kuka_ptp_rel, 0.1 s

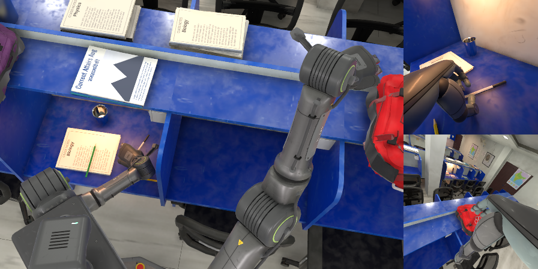R joints 120 13 36 15 -109 32, 745 -8 1763, 13 15 -98, 99 -11 11, 114, tips 18 -13 147, 25 124 148, 5 125 149, -15 125 145, -33 123 122. L joints -5 10 91 -35 -87 124, 430 505 779, 32 20 -93, 42 -90 -5, 12, tips 20 -35 128, 21 -77 129, 7 -52 89, -12 -48 79, -26 -47 71. Torso joints 922. Camera 166 -240 2563, 28 33 -90, 81 -59 4

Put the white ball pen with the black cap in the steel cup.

L: PTP_REL {A1 0.06, A2 -0.06, A3 -0.52, A4 -0.08, A5 0.37, A6 0.28}
L: GRIP(11.3)
